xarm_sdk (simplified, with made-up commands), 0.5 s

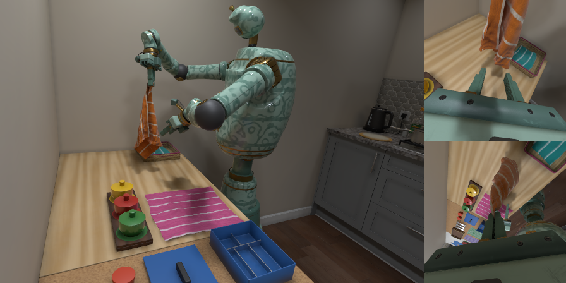R 470 -46 435, -7 34 -94, -45 -85 -27, 2. L 385 36 232, 57 -51 -64, -66 -75 1, 41. Base. Camera 352 1169 537, -15 -95 -28, -99 13 10
right.set_servo_cartesian([469.7, -46.1, 434.8, -163.7, 12.6, -24.5])
right.set_gripper_position(13)
left.set_servo_cartesian([385.1, 35.7, 231.8, 179.3, -50.2, -40.8])
left.set_gripper_position(315)
base.move(0.0, 0.0, 0.0)

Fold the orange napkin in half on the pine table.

right.set_servo_cartesian([470.8, -42.6, 433.5, -159.1, 10.8, -13.1])
right.set_gripper_position(0)
left.set_servo_cartesian([384.2, 43.5, 233.5, 179.5, -50.7, -41.5])
